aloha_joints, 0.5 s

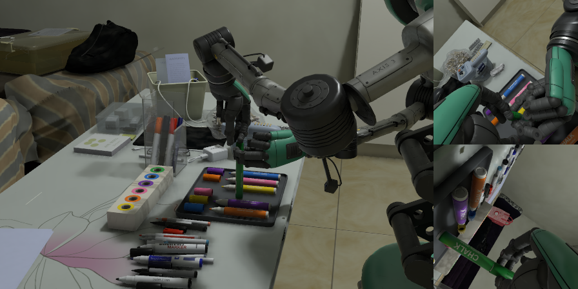R joints 11 18 -45 113 -82 -37 -1, 520 -38 568, 90 -43 -10, 44 90 1, 12, tips 14 34 124, 24 60 125, 6 61 125, -10 43 56, -22 42 51. L joints 82 21 -62 90 78 -84 -49, 536 -24 606, 5 16 -99, 29 94 17, 23, tips 15 -27 125, 23 -64 125, 6 -67 125, -9 -40 65, -21 -39 59. Torso joints 36. Base. Camera 415 1120 1016, 13 -93 -35, -99 -14 0
[1.436, 0.362, -1.086, 1.571, 1.357, -1.459, -0.847, 0.24, 0.015, -0.027, 0.125, 0.023, -0.064, 0.125, 0.006, -0.067, 0.125, -0.009, -0.040, 0.065, -0.021, -0.039, 0.059, 0.196, 0.312, -0.786, 1.977, -1.434, -0.637, -0.020, 0.12, 0.014, 0.034, 0.124, 0.024, 0.060, 0.125, 0.006, 0.061, 0.125, -0.010, 0.043, 0.056, -0.022, 0.042, 0.051, 0.036, 0.000, 0.000, 0.000]

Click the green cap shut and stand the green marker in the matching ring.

[1.422, 0.361, -1.096, 1.553, 1.343, -1.445, -0.862, 0.28, 0.015, -0.028, 0.124, 0.025, -0.071, 0.127, 0.006, -0.067, 0.125, -0.009, -0.040, 0.065, -0.021, -0.039, 0.059, 0.201, 0.311, -0.782, 1.972, -1.430, -0.634, -0.020, 0.00, 0.016, 0.048, 0.119, 0.023, 0.052, 0.123, 0.006, 0.052, 0.121, -0.011, 0.042, 0.056, -0.022, 0.042, 0.051, 0.036, 0.000, 0.000, 0.000]
